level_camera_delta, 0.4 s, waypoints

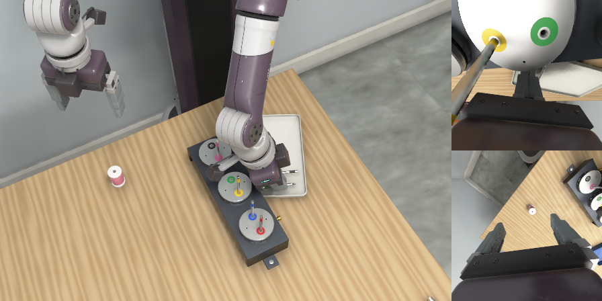R -270 770 594, 0 100 0, 98 0 -18, 94. L 68 962 534, 34 94 4, -10 -1 99, 4. Camera 983, -3 84 54, 100 4 0

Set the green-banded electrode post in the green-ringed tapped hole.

R500500500 L515459510503494525496
